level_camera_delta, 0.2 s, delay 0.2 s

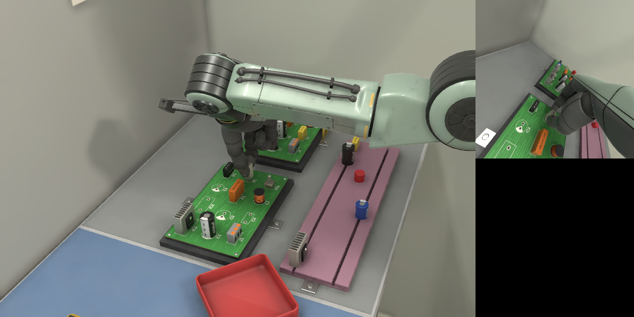R -18 546 789, 2 100 1, 43 -2 90, 2, tips 20 42 148, 21 71 150, 8 54 76, -14 51 68. Base. Camera 603, -4 56 83, 100 7 0

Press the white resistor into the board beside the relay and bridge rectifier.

R501512499500500500498t501514496i502487495m500500500r500500500 B500500500
